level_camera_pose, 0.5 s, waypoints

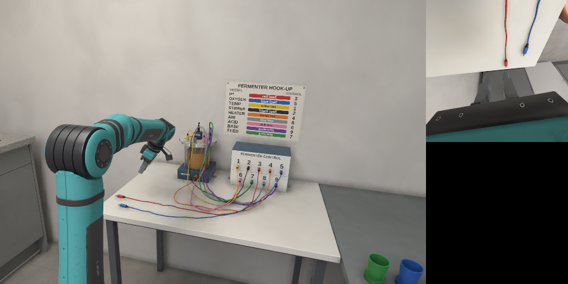R -304 505 1159, -46 88 12, -13 6 -99, 25. Camera 652, 1 30 95, 100 -4 0
R424626540454588512487506401025

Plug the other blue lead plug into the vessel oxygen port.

R411644517426563524469500405025
